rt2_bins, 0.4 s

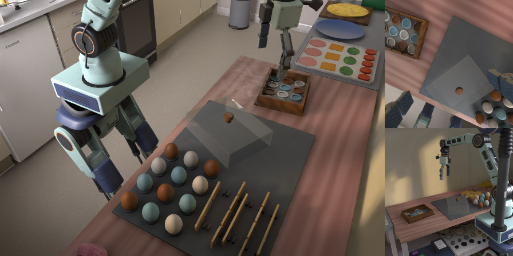R 558 130 282, -2 7 -100, 65 -76 -6, 138. Base. Camera 737 -642 720, -36 65 -67, 87 49 0

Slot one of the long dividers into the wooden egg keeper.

0 178 35 94 124 122 190 0 128 128 128
